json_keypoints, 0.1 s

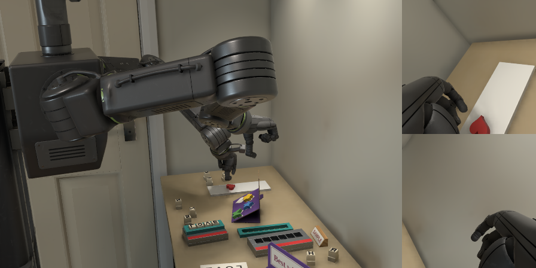R 507 -52 1052, 35 13 -93, 87 31 37, 40, tips 13 3 97, 13 76 98, 5 37 62, -9 34 56, -18 33 50. L 536 260 851, 3 -2 -100, -57 -82 0, 20, tips 14 -17 90, 14 -63 91, 5 -36 62, -8 -34 55, -18 -33 50. Base. Camera 59 -1019 1408, 27 92 -28, 95 -30 -4
{"right": {"points": [465.4, -67.8, 1163.6, 481.0, -61.7, 1041.0, 533.6, -42.8, 1063.5], "thumb": [12.7, 3.3, 97.2], "index": [12.7, 75.6, 98.5], "middle": [5.4, 36.6, 62.2], "ring": [-8.7, 33.5, 55.6], "little": [-18.2, 33.2, 50.1]}, "left": {"points": [532.5, 261.9, 971.4, 524.5, 243.4, 851.4, 547.3, 276.1, 851.5], "thumb": [13.6, -17.0, 90.3], "index": [13.7, -62.5, 91.4], "middle": [5.2, -36.3, 62.1], "ring": [-8.3, -33.8, 55.4], "little": [-18.0, -32.9, 49.9]}, "base": [0.0, 0.0, 0.000]}

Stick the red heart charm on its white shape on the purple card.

{"right": {"points": [465.2, -67.6, 1163.5, 481.0, -61.4, 1041.0, 533.3, -42.6, 1063.3], "thumb": [12.4, 3.4, 97.8], "middle": [5.4, 36.9, 62.1], "ring": [-8.8, 33.4, 55.6], "little": [-18.0, 33.2, 50.2]}, "left": {"points": [536.0, 274.3, 950.6, 526.3, 257.1, 830.6, 547.7, 290.9, 830.7], "thumb": [13.6, -17.4, 89.7], "index": [13.7, -62.8, 91.4], "middle": [5.2, -36.4, 61.8], "ring": [-8.3, -33.8, 55.5], "little": [-17.8, -32.9, 49.9]}, "base": [0.0, -0.1, 0.000]}
